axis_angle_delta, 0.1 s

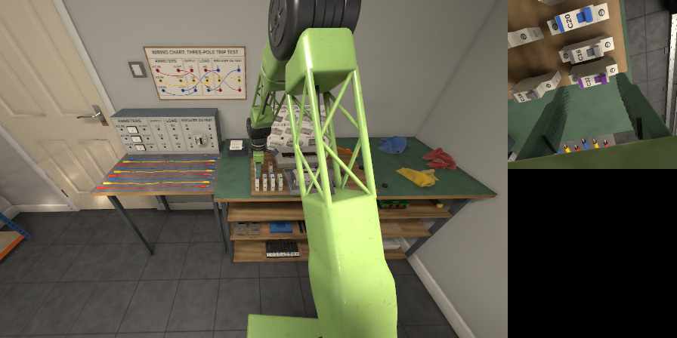R 741 219 110, 0 0 -100, -100 -7 0, 59. Base. Head 3 38. Camera 26 200 694, 78 4 -62, 6 -100 0

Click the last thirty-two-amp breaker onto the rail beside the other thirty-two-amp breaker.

position: -0.1 0.0 -0.6; rotation: 0.99 -0.14 0.03 0.3
base: 0.0 0.0 0.0
